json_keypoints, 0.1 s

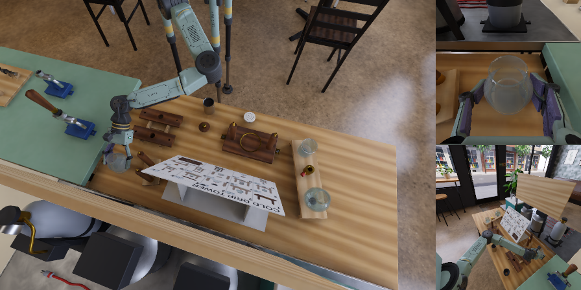R 901 -16 35, 80 4 -60, 4 -100 -1, 79. Base. Camera 1008 491 843, -36 -15 -92, -32 95 -3
{"arm": {"points": [804.8, -20.0, 107.1, 898.5, 33.7, 35.1, 902.6, -64.9, 34.5]}, "base": [0.0, 0.0, 0.000]}

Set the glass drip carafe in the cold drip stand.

{"arm": {"points": [804.8, -20.0, 117.1, 898.7, 29.4, 45.1, 902.4, -60.7, 44.5]}}
